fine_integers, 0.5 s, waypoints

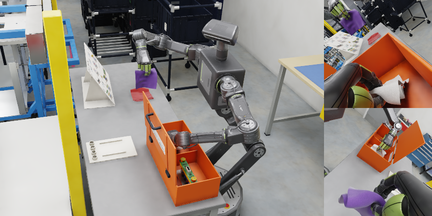R 408 -167 261, 0 -1 -100, -6 100 -1, 2, tips 16 41 122, 24 59 124, 6 59 124, -10 43 56, -22 42 51. L 351 287 70, 3 -26 -97, -10 96 -26, 0, tips 16 -42 123, 23 -58 125, 6 -56 125, -10 -43 56, -22 -42 51. Base. Camera 775 1671 1257, -21 -81 -55, -97 23 3
40798,-16694,26092,-892,31393,-169,225,1587,4138,12243,2388,5867,12435,631,5859,12408,-1006,4273,5593,-2175,4153,5092,35149,28707,6970,-1677,30967,-4107,1,1567,-4178,12255,2350,-5782,12497,557,-5576,12458,-1008,-4257,5582,-2182,-4182,5055,0,0,0

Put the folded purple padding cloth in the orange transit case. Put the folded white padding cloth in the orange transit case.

40795,-16690,26098,-896,31395,-155,0,1744,5582,11655,2240,5134,12181,578,5081,12074,-1019,4294,5556,-2139,4152,5098,34989,29528,5999,-1670,31123,-3249,0,1762,-5687,11644,2170,-4829,12162,565,-4778,12042,-1025,-4279,5556,-2128,-4138,5120,-16,5,0
